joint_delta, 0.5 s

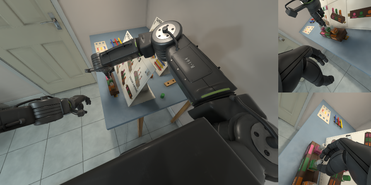R joints 100 10 -117 81 64 -66 98, 611 -13 96, 0 0 -100, 96 -26 0, 14, tips 13 25 104, 20 50 103, 4 53 103, -9 36 47, -18 35 42. L joints 108 55 -125 138 43 -56 80, 423 142 99, 0 0 -100, -94 33 0, 36, tips 13 -15 104, 20 -63 105, 6 -63 105, -8 -34 55, -18 -32 50. Torso joints 719. Base. Camera 121 -26 539, 53 -22 -82, -38 -92 0

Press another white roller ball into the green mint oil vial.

R504502503501504498495507t500497500i500505501m501503501r500498505l500499505 L500500500500499500500499t500500500r500500500l501500500 B500500500
